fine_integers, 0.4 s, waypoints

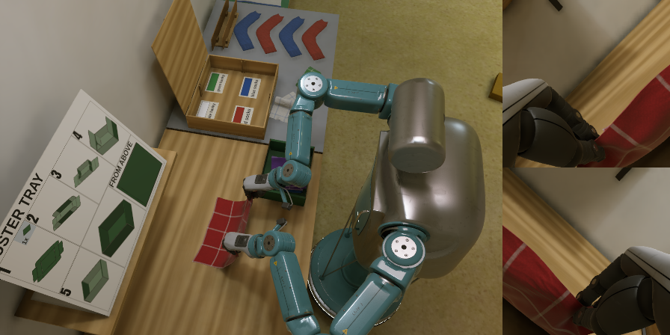R 503 65 142, 12 -1 -99, 99 0 12, 0, tips 13 46 123, 22 50 126, 1 49 127. L 508 256 145, 13 0 -99, -99 1 -13, 0, tips 16 -40 125, 21 -49 125, 7 -46 124. Base. Camera 360 612 1256, 13 -50 -85, -97 -25 0
50254,6500,14163,21599,21505,1276,0,1322,4570,12288,2225,5025,12567,144,4925,12729,50828,25573,14478,-21446,21603,-1412,0,1599,-4011,12550,2135,-4881,12519,654,-4586,12417,0,0,0

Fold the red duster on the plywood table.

47628,6518,12223,21856,21742,820,0,1855,7032,11041,1883,3051,11640,478,3731,12022,48093,25583,12435,-21695,21863,-852,0,1832,-7225,11037,1851,-2921,11574,452,-3866,12050,-63,20,-1
